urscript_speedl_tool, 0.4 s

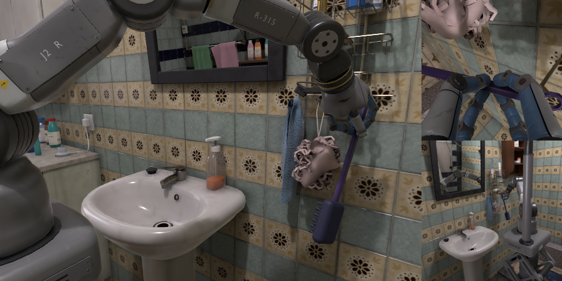R 300 90 536, 57 71 40, 82 -49 -29, 11, tips 0 -12 122, 12 0 122, 0 13 123, -13 0 123. Camera 1142, 0 21 98, 100 2 0

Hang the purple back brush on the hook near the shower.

speedl(in_tool([0.003, -0.006, 0.028, 0.00, 0.00, 0.00]), a=5)
rq_move(255)
set_thumb([0.000, 0.000, 0.000])
set_index([0.000, 0.000, 0.000])
set_middle([0.000, 0.000, 0.000])
set_ring([0.000, 0.000, -0.003])
